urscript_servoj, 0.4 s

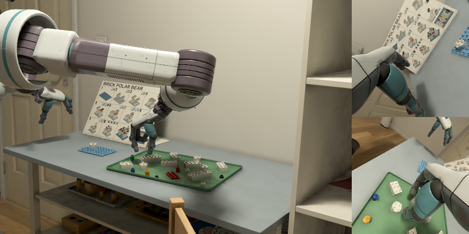R joints 85 82 -78 115 111 -50 -61, 534 -358 80, 1 0 -100, 20 98 0, 26, tips 21 26 153, 22 90 155, 9 54 93. L joints 77 52 -67 129 13 -74 40, 679 148 143, 40 26 -88, -84 48 -24, 119, tips 22 14 152, 30 -130 154, 6 -130 154. Torso joints 430. Camera -1048 -1081 567, 92 34 -20, 35 -94 3
servoj([1.4921, 1.4354, -1.3635, 2.0007, 1.9310, -0.8756, -1.0730]) # right
rq_move(200) # right
set_thumb([0.021, 0.026, 0.153]) # right
set_index([0.022, 0.090, 0.155]) # right
set_middle([0.009, 0.054, 0.093]) # right
servoj([1.3385, 0.9074, -1.1649, 2.2573, 0.2226, -1.2846, 0.6940]) # left
rq_move(0) # left
set_thumb([0.022, 0.014, 0.152]) # left
set_index([0.030, -0.130, 0.154]) # left
set_middle([0.006, -0.130, 0.154]) # left
set_torso([0.430])

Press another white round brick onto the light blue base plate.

servoj([1.4574, 1.4420, -1.3725, 1.9751, 1.9486, -0.8601, -1.1387]) # right
servoj([1.3385, 0.9072, -1.1652, 2.2578, 0.2219, -1.2861, 0.6940]) # left
